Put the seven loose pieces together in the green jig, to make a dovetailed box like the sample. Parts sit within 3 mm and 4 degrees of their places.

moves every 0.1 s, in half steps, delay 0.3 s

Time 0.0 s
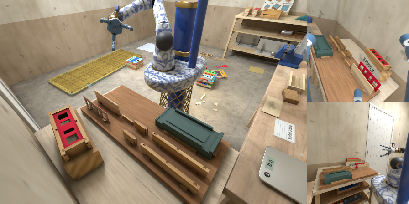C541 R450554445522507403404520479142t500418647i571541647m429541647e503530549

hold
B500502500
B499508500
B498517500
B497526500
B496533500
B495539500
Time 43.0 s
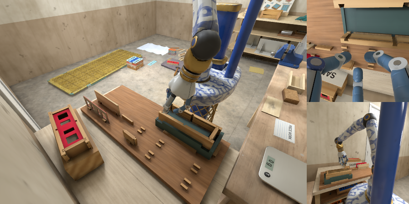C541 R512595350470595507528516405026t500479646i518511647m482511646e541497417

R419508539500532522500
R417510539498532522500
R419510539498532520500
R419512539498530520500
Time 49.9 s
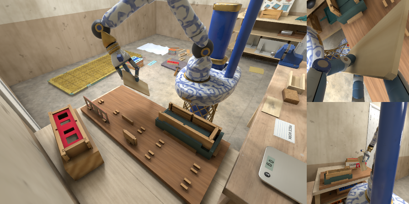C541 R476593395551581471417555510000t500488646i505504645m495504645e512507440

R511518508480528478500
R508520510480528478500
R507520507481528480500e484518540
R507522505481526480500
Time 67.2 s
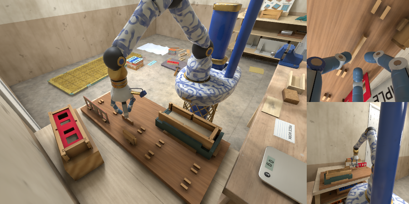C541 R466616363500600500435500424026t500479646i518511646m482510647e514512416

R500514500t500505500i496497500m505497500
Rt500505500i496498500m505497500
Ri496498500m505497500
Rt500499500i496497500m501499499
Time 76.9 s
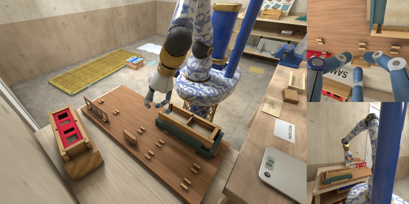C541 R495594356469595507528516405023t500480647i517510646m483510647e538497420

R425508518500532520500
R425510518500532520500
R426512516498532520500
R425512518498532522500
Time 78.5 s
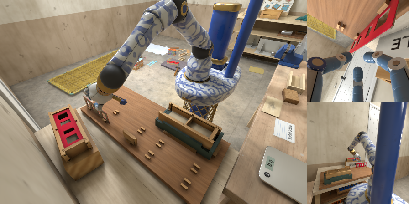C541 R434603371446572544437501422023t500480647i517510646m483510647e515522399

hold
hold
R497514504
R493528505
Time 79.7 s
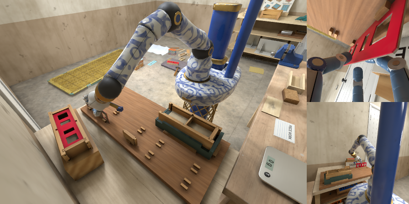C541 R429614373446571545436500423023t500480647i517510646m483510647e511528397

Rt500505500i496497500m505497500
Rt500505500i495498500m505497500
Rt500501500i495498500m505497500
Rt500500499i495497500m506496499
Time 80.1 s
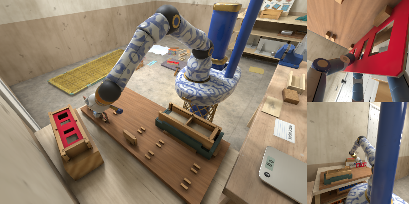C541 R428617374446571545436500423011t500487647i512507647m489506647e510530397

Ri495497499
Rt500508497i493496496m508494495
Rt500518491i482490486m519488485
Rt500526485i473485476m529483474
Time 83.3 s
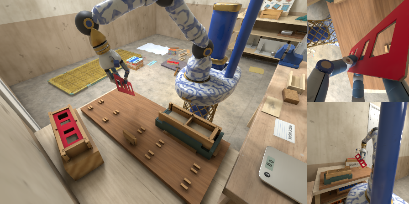C541 R464589386535593499407535493000t500491646i505503646m495504647e509511428

R522506514480528478500
R519506516482528478500
R518508514482528476500
R518512514482528478500
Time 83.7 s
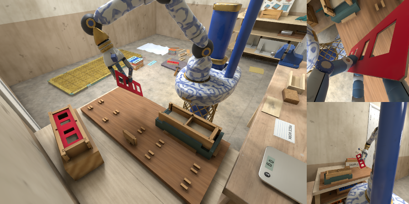C541 R470589388547585479413550506000t500491646i505503646m495504647e510509436

R516514513482528478500
R516514513482528478500
R514516513482528478500
R514518511482528478500
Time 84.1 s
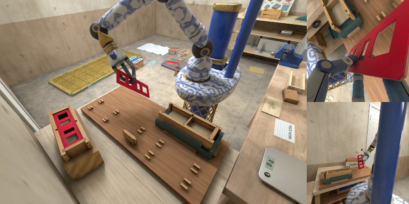C541 R474590390554573458425564516000t500491646i505503646m495504647e509509443

R514520511481526480500
R515522509481528480500
R513524509481528480500
R515526507480528478500
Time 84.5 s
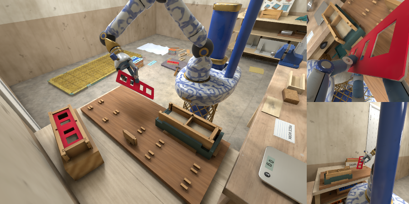C541 R477593392553557438441578521000t500491646i505503646m495504647e508511450

R515526505482526478500
R518526501481528480500e486524540
R521528498481528480500e486526542
R521528498482528478500
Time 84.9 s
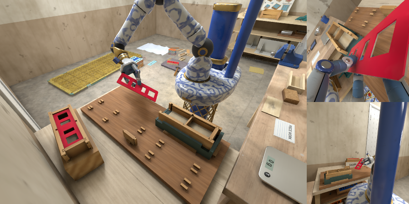C541 R480598394546540421458589520000t500491646i505503646m495504647e506514457

R523530494482528478500
R526530491483528481500
R529528489483526481500
R527528489483524481500
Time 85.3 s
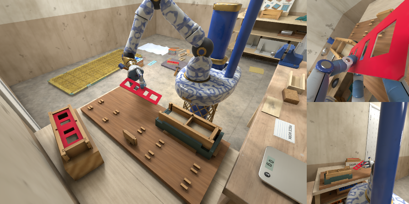C541 R484603393533522408477596514000t500491646i505503646m495504647e502520465

R524524490487522483500
R518518493490516490500
R513512494493510493500
R507506497
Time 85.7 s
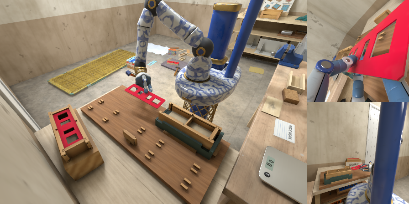C541 R489609391517506402494600505000t500491646i505503646m495504647e498529472

hold
hold
hold
hold
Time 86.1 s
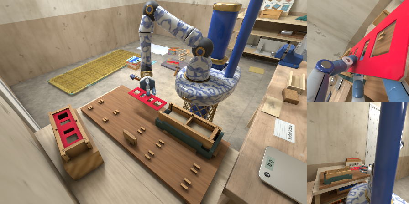C541 R492612390509500400500600500000t500491646i505503646m495504647e496534476

R500500498
R503502496500498498500
hold
R505500497500498498500
R507500493
R508500491
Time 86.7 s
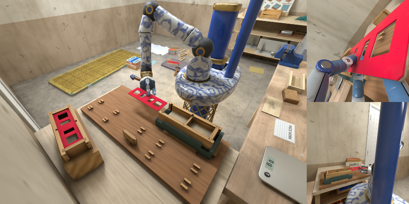C541 R492612389509500400501600500000t500491646i505503646m495504647e496534475

R508498491
R509498494
R509500494
R507500493
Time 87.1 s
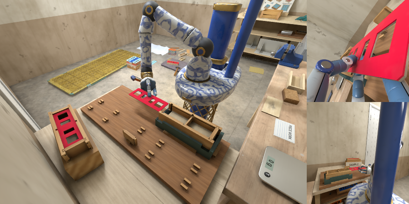C541 R493612388510500401502600501000t500491646i505503646m495504647e495534475

R508500491
R510500492
R510498492
R509498494
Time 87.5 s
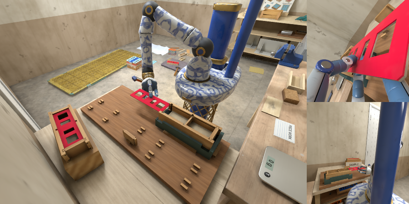C541 R495612387510500401501600501000t500491646i505503646m495504647e495535474

R507500493
R508500491
R508500491
R509500494
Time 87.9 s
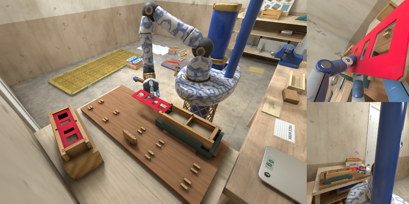C541 R497612385510500401501600501000t500491646i505503646m495504647e495535474

R509500494
R510498492
R508500491
R507500493
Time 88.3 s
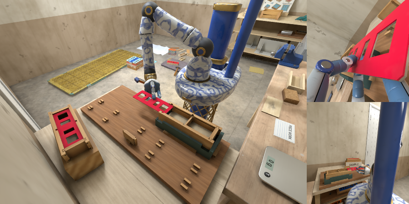C541 R499612383510500401502600501000t500491646i505503646m495504647e494535473

R507500493
R510498492
R510500492
R509500494
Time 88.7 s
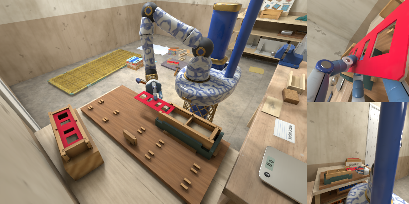C541 R501612382510500401502600501000t500491646i505503646m495504647e494535473

R507498493
R508498491
R508500491
R509500494
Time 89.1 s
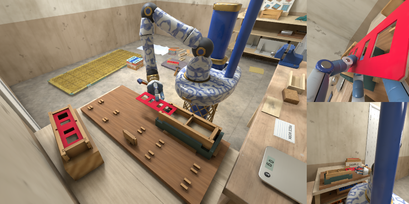C541 R503612380510500401502600501000t500491646i505503646m495504647e493536472

R509500494
R507500493
hold
hold
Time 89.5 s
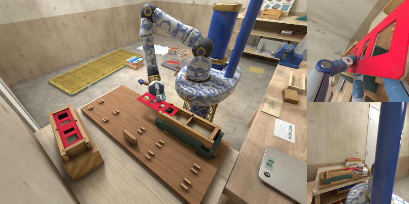C541 R505612379510500401502600501000t500491646i505503646m495504647e493536471

hold
Rt500513493i485491489m516490488
Rt500499500i499500500m501500500
Ri501500500m499500500
Rt500499500i501500500m499500500
Rt500499499i501500499m499500499
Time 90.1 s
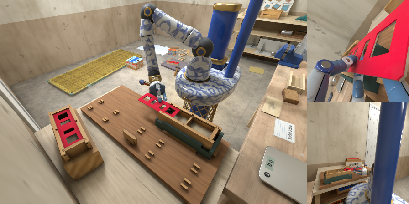C541 R506612378510500401502600501000t500491646i505504646m495504647e493537471

Rt500498499i502501499m498501499
Rt500492499i508504500m491504499
Rt500490500m491504500
Rt500494500i507504501
Rt500499500
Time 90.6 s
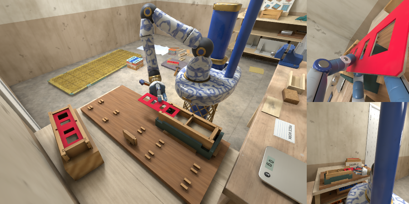C541 R506612378510500401502600501005t500487646i508505646m493505647e493537471

Rt500502500i502501500
R500502500
R502502511i501500500
R505500527
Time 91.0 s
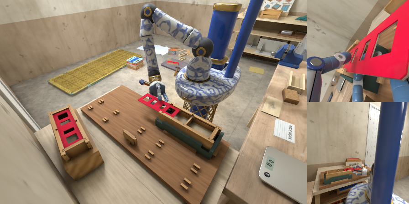C541 R506612378510500401502600501022t500479646i515509646m484509647e493537471

R507500546
R511500559
R504498562506494501500
R489498555515484507500
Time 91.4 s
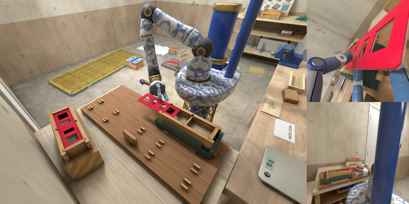C541 R506613381510501401501600501022t500481646i516509646m484509647e493536473

R475500544520478510500
R467500536524474513500
R463500532524472513500
R462500527526472513500
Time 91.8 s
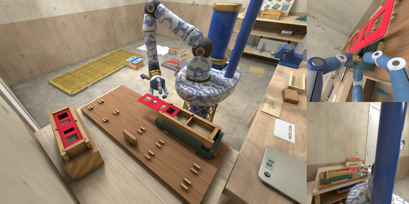C541 R506613393514506401499600506022t500481646i516509646m484509647e498530476

R462498527526474513500
R464498528526474513500
R464500528526474513500
R465500526526474513500
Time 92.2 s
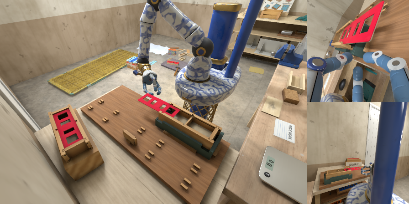C541 R499613400532525408487597522022t500481646i516509646m484509647e502520468

R464500518524474513500
R463500501524474513500
R463498481524476513500
R462498462522478512500
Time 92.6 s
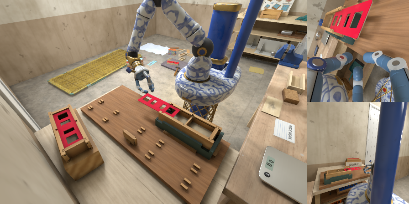C541 R491614407544544422472589535022t500481646i516509646m484509647e505515460

R460498452520478512500
R462498446520480512500
R477498449517484509500
R500500457509490506500
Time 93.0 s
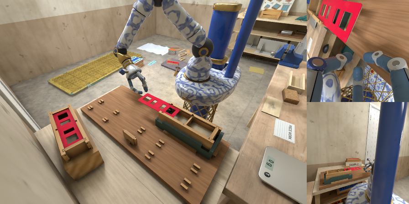C541 R483614404552561440457579543022t500481646i516509646m484509647e504515451

R519500467504496503500
R528498469e513488494
R537498466
R544498462
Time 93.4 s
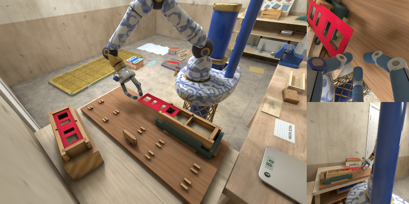C541 R479614394555570454447571545022t500481646i516509646m484509647e503516441

R551498455
R554498453
R553498455
R551498455
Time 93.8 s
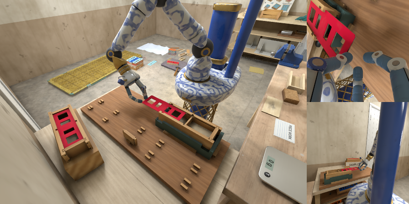C541 R487614387554570454446571546022t500481646i516509646m484509647e506513439

R549498456
R544498460
R541500465
R534500470
